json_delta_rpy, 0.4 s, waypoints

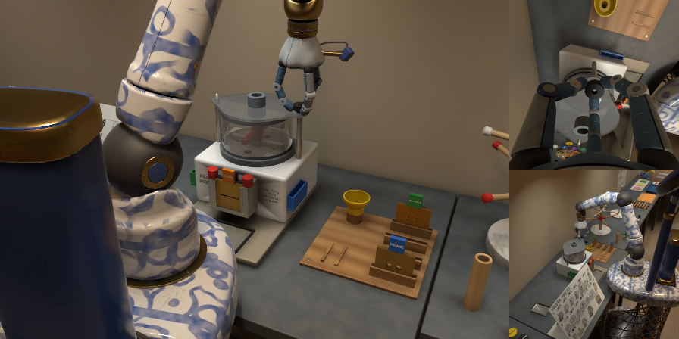R 477 -162 260, 0 0 -100, -86 51 0, 23, tips 0 -20 146, 18 8 146, -17 10 146. Base. Camera -509 -299 654, 85 21 -48, 23 -97 -2

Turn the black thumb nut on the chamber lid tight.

{"arm": {"position": {"x": -0.5, "y": -0.1, "z": 0.6}, "rotation": {"roll": 0.1, "pitch": 0.0, "yaw": -0.2}, "grip": 0.19, "thumb": {"thumb_x": 0.0, "thumb_y": -2.2, "thumb_z": 0.1}, "index": {"index_x": 0.8, "index_y": 0.5, "index_z": 0.2}, "middle": {"middle_x": -2.5, "middle_y": 1.1, "middle_z": 0.5}}, "base": {"forward": 0.3, "left": 0.1, "turn_left": 0.0}}
